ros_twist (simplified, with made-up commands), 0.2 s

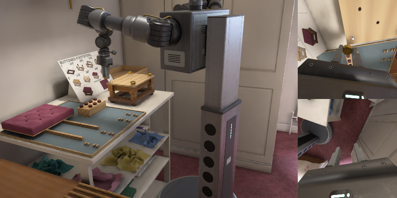R 430 -400 252, 0 0 -100, 75 -66 0, 41. L 570 165 177, 1 0 -100, -99 14 -1, 28. Base. Camera -684 1167 575, 63 -70 -33, -75 -66 -3

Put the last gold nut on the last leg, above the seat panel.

right_twist: {linear: {x: 0.000, y: 0.000, z: 0.000}, angular: {x: 0.00, y: 0.00, z: 0.00}}
right_gripper: {position: 0.041}
left_twist: {linear: {x: -0.050, y: -0.099, z: 0.049}, angular: {x: 0.00, y: 0.02, z: -0.35}}
left_gripper: {position: 0.019}
cmd_vel: {linear: {x: 0.000, y: 0.000}, angular: {z: 0.00}}
